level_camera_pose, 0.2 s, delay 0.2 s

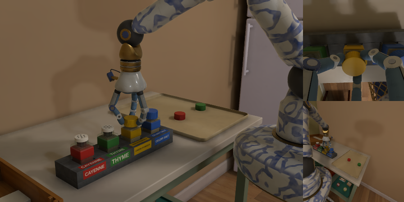R -60 336 910, -1 100 1, 96 1 28, 37, tips 0 -26 146, 26 7 146, -18 20 145. Base. Camera 444, 0 29 96, 100 0 0
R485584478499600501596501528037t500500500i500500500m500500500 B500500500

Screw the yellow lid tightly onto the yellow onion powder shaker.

R485584477499600501595501532043t500497500i502502500m497501500
